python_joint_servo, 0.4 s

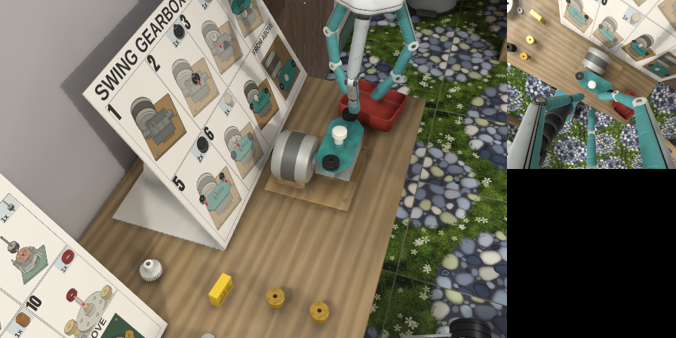R joints 127 50 -104 121 -69 89 -14, 394 -136 173, 0 0 -100, -13 -99 0, 33, tips 0 -23 200, 20 12 200, -20 12 200. Torso joints 262. Camera 371 425 648, 21 -63 -75, -97 -24 -6
arm.servo_j([2.216, 0.871, -1.807, 2.109, -1.200, 1.555, -0.245])
arm.gripper.move(0.033)
arm.move_thumb(0.000, -0.023, 0.200)
arm.move_index(0.020, 0.012, 0.200)
arm.move_middle(-0.020, 0.012, 0.200)
torso.move(0.262)

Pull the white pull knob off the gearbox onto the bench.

arm.servo_j([2.131, 0.839, -1.841, 2.080, -1.289, 1.490, -0.250])
